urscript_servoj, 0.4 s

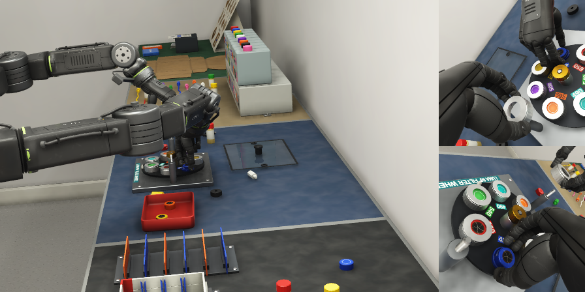R joints 90 14 -94 53 120 -60 -50, 630 -3 38, 0 0 -100, 18 98 0, 30, tips 12 18 104, 20 60 106, 5 61 105, -8 34 55, -18 33 50. L joints 99 33 -95 67 109 -58 -20, 652 133 114, 0 0 -100, -63 78 0, 29, tips 13 -18 104, 20 -59 105, 5 -59 105, -9 -36 47, -18 -35 43. Torso joints 625. Base. Camera -232 -1489 604, 52 80 -29, 83 -56 -7
servoj([1.5699, 0.2528, -1.6438, 0.9205, 2.0950, -1.0484, -0.8726]) # right
rq_move(159) # right
set_thumb([0.012, 0.018, 0.104]) # right
set_index([0.020, 0.060, 0.106]) # right
set_middle([0.005, 0.061, 0.105]) # right
set_ring([-0.008, 0.034, 0.055]) # right
set_little([-0.018, 0.033, 0.050]) # right
servoj([1.7273, 0.5810, -1.6557, 1.1773, 1.9003, -1.0058, -0.3569]) # left
rq_move(164) # left
set_thumb([0.013, -0.018, 0.104]) # left
set_index([0.020, -0.059, 0.105]) # left
set_middle([0.005, -0.059, 0.105]) # left
set_ring([-0.009, -0.036, 0.047]) # left
set_little([-0.018, -0.035, 0.043]) # left
set_torso([0.625])
set_base([0.000, 0.000, 0.0000])

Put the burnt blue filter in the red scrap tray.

servoj([1.5696, 0.2518, -1.6428, 0.9165, 2.0956, -1.0505, -0.8753]) # right
rq_move(237) # right
set_thumb([0.013, 0.026, 0.104]) # right
set_index([0.020, 0.053, 0.106]) # right
set_middle([0.005, 0.054, 0.105]) # right
set_little([-0.018, 0.032, 0.050]) # right
rq_move(212) # left
set_thumb([0.014, -0.037, 0.099]) # left
set_index([0.018, -0.049, 0.103]) # left
set_middle([0.005, -0.050, 0.102]) # left
set_little([-0.018, -0.034, 0.043]) # left
